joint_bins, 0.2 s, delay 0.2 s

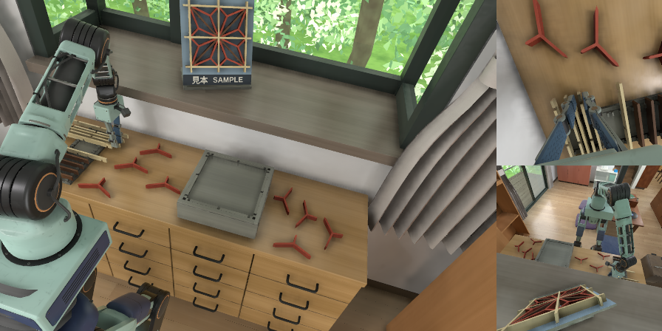R joints -9 66 19 74 -25 45 -54, 590 203 45, -1 -1 -100, -100 0 1, 18. Torso joints 285. Base. Camera -269 -451 934, 71 11 -69, 26 -96 12

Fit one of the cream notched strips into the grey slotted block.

128 128 128 128 128 128 128 33 128 128 128 128
